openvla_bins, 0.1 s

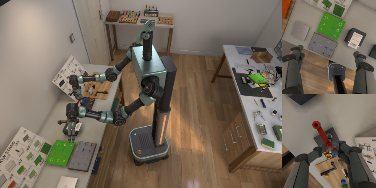R -576 44 1594, -4 69 73, -83 -42 35, 12, tips 0 -15 145, 12 14 147, -12 13 146. L -484 259 1184, -29 68 67, -24 -73 64, 126, tips 0 75 145, 12 -74 147, -12 -74 147. Base. Camera 1384, 0 -66 -75

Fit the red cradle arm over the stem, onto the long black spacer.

128 135 136 128 128 128 0 128 129 128 128 127 127 128 127 128 128 128 128 128 128 128 255 128 128 128 128 128 128 128 128 128 128 128 128
